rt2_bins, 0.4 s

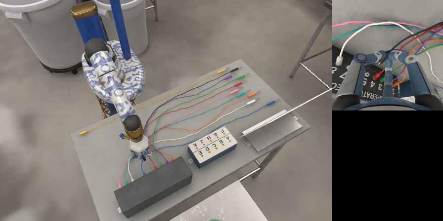R 601 -44 930, 17 1 -99, -12 99 -1, 5, tips 0 -14 145, 6 7 144, -6 7 143. Base. Camera 1084 -131 2007, -51 24 -83, 47 88 -4

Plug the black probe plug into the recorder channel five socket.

0 129 128 129 128 128 128 233 128 128 128 129 128 128 127 127 128 128 128 128
